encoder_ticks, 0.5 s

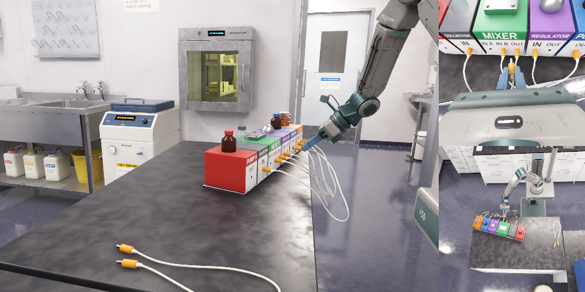R joints 50 32 -13 122 -81 -42 40, 425 -387 952, 72 -9 -69, -12 -99 0, 12. Torso joints 545. Base. Camera 450 669 1203, 24 -94 -24, -97 -25 1
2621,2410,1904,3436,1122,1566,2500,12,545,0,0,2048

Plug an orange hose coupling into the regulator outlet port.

2680,2540,1890,3286,1147,1546,2528,0,545,0,0,2048
